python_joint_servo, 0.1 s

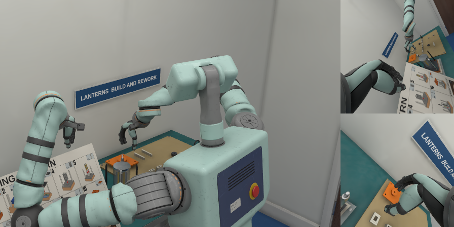R joints 120 64 -109 120 -137 76 -102, 521 -156 157, 0 0 -100, 99 -16 0, 49, tips 13 10 105, 20 71 105, 5 71 105. L joints 61 52 8 122 139 -132 59, 426 200 324, 10 -14 -98, -58 80 -17, 9, tips 13 -29 105, 18 -50 105, 4 -50 106. Torso joints 201. Base. Camera -573 1013 957, 57 -73 -39, -78 -63 5
right.servo_j([2.102, 1.116, -1.895, 2.095, -2.390, 1.323, -1.779])
right.gripper.move(0.049)
right.move_thumb(0.013, 0.010, 0.105)
right.move_index(0.020, 0.071, 0.105)
right.move_middle(0.005, 0.071, 0.105)
left.servo_j([1.056, 0.907, 0.147, 2.137, 2.425, -2.305, 1.035])
left.gripper.move(0.009)
left.move_thumb(0.013, -0.029, 0.105)
left.move_index(0.018, -0.050, 0.105)
left.move_middle(0.004, -0.050, 0.106)
torso.move(0.201)
base.move(0.000, 0.000, 0.000)

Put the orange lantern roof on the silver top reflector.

right.servo_j([2.008, 1.161, -1.897, 1.966, -2.350, 1.112, -1.944])
right.gripper.move(0.047)
right.move_index(0.020, 0.070, 0.105)
right.move_middle(0.005, 0.069, 0.105)
left.gripper.move(0.008)
